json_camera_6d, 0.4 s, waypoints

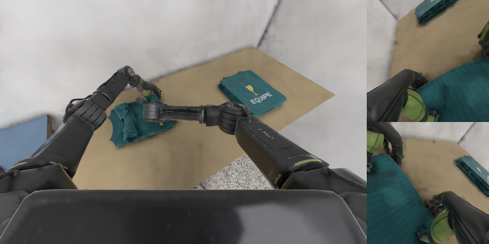R -93 -3 687, -14 54 83, 62 -61 50, 48, tips 15 17 124, 21 79 125, 4 81 125, -13 78 122, -27 79 109. L -193 -144 778, -5 63 78, -81 43 -40, 63, tips 15 -10 125, 21 -87 126, 4 -89 125, -13 -87 121, -26 -85 110. Base. Head 0 57. Camera 599, 0 -54 -84
{"right": {"position": [-0.093, -0.003, 0.687], "rotation": [-0.774, -0.582, 0.249, 0.617, -0.606, 0.502], "gripper": 0.048, "thumb": [0.015, 0.017, 0.124], "index": [0.021, 0.079, 0.125], "middle": [0.004, 0.081, 0.125], "ring": [-0.013, 0.078, 0.122], "little": [-0.027, 0.079, 0.109]}, "left": {"position": [-0.193, -0.144, 0.778], "rotation": [0.585, 0.649, -0.487, -0.809, 0.430, -0.401], "gripper": 0.063, "thumb": [0.015, -0.010, 0.125], "index": [0.021, -0.087, 0.126], "middle": [0.004, -0.089, 0.125], "ring": [-0.013, -0.087, 0.121], "little": [-0.026, -0.085, 0.110]}, "base": [0.000, 0.000, 0.000], "head": [0.001, 1.001]}

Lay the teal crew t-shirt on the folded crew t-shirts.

{"right": {"position": [-0.095, -0.001, 0.686], "rotation": [-0.767, -0.589, 0.255, 0.622, -0.587, 0.518], "gripper": 0.021, "thumb": [0.016, 0.033, 0.122], "index": [0.021, 0.068, 0.124], "middle": [0.004, 0.072, 0.124], "ring": [-0.013, 0.071, 0.122], "little": [-0.027, 0.073, 0.109]}, "left": {"position": [-0.197, -0.140, 0.778], "rotation": [0.587, 0.646, -0.488, -0.807, 0.414, -0.422], "gripper": 0.031, "thumb": [0.016, -0.029, 0.122], "index": [0.020, -0.074, 0.125], "middle": [0.004, -0.077, 0.124], "ring": [-0.013, -0.077, 0.121], "little": [-0.027, -0.080, 0.110]}, "base": [0.000, 0.000, -0.001], "head": [-0.001, 1.001]}
